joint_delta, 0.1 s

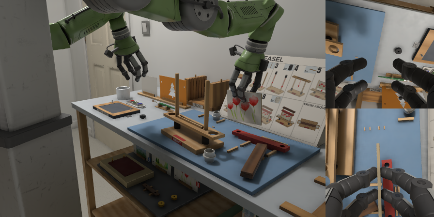R joints 20 -21 86 29 52 -114 43, 501 -280 166, 11 23 -97, 91 -41 1, 0, tips 18 -8 146, 18 7 146, -18 7 146, -18 -8 146. L joints -13 -39 70 82 38 -115 -52, 464 109 211, 33 -8 -94, 23 97 0, 36, tips 19 26 147, 18 -26 147, -18 -26 146, -18 26 147. Torso joints 789. Base. Camera -356 -483 381, 83 48 -29, 50 -87 -2

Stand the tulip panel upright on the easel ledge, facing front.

R423438562515482494591501t500512494i500483491m500482491r500518491 L500500500500500501499501t500500500i500500500m500499500r500501500 B500500500
